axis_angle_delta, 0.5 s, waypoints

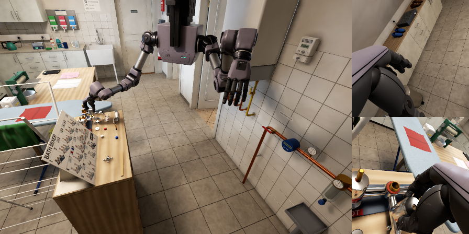R 464 -534 147, 0 0 -100, 0 -100 0, 35, tips 15 21 124, 23 70 125, 5 73 126, -12 42 56, -28 40 51. L 593 425 530, 0 0 -100, -100 0 0, 96, tips 15 12 123, 26 -105 124, 5 -106 125, -16 -106 122, -40 -102 103. Base. Camera 1238 430 831, -78 -28 -57, -35 93 3

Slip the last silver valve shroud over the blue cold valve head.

right position: -3.6 -12.3 5.1; rotation: -0.02 0.01 -1.00 20.4; gripper: 2.0; thumb: 0.1 1.4 -0.3; index: 0.0 -0.5 -0.1; middle: 0.0 -0.8 -0.3; ring: 0.0 -0.1 0.0; little: 0.0 -0.1 0.1
left position: 0.0 0.0 0.0; thumb: 0.0 0.0 0.0
base: 0.0 0.0 0.0
